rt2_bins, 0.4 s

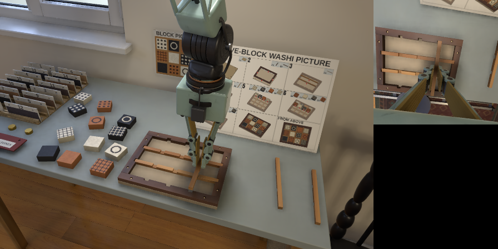R 753 -209 62, 0 -1 -100, 0 -100 1, 11. Camera 193 -326 614, 77 22 -60, 30 -96 3

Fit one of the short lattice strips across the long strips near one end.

0 128 129 126 128 128 128 255
